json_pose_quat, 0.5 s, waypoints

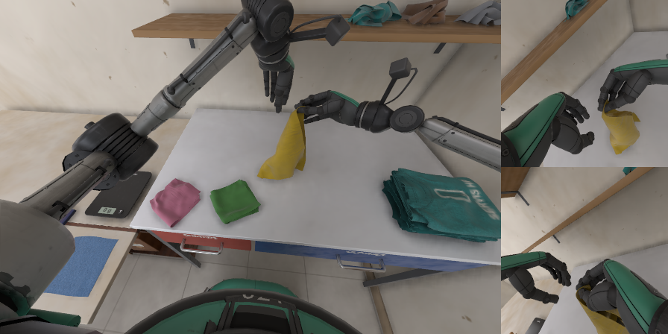R 531 -85 1105, 0 94 -34, 100 0 1, 0, tips 17 49 121, 25 54 125, 4 54 125, -12 48 121, -27 50 110. L 529 -29 1123, -1 -3 -100, -97 24 0, 25, tips 15 -27 124, 21 -67 125, 4 -67 125, -13 -67 122, -28 -69 110. Base. Head 6 46. Camera 110 7 1353, 64 7 -76, 10 -99 -1
{"right": {"position": [0.531, -0.085, 1.105], "rotation": [0.403, -0.578, -0.581, -0.408], "gripper": 0.000, "thumb": [0.017, 0.049, 0.121], "index": [0.025, 0.054, 0.125], "middle": [0.004, 0.054, 0.125], "ring": [-0.012, 0.048, 0.121], "little": [-0.027, 0.050, 0.110]}, "left": {"position": [0.529, -0.029, 1.123], "rotation": [0.014, 0.616, -0.787, 0.009], "gripper": 0.025, "thumb": [0.015, -0.027, 0.124], "index": [0.021, -0.067, 0.125], "middle": [0.004, -0.067, 0.125], "ring": [-0.013, -0.067, 0.122], "little": [-0.028, -0.069, 0.110]}, "base": [0.000, 0.000, 0.000], "head": [0.101, 0.799]}

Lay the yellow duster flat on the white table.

{"right": {"position": [0.524, -0.096, 1.128], "rotation": [0.330, -0.625, -0.622, -0.336], "thumb": [0.019, 0.068, 0.110], "index": [0.020, 0.038, 0.118], "middle": [0.005, 0.046, 0.121], "ring": [-0.012, 0.049, 0.121]}, "left": {"position": [0.524, 0.020, 1.153], "rotation": [0.076, 0.629, -0.771, 0.064], "gripper": 0.032, "thumb": [0.015, -0.024, 0.124], "index": [0.021, -0.070, 0.125], "middle": [0.004, -0.070, 0.125], "ring": [-0.013, -0.070, 0.122], "little": [-0.028, -0.072, 0.109]}}
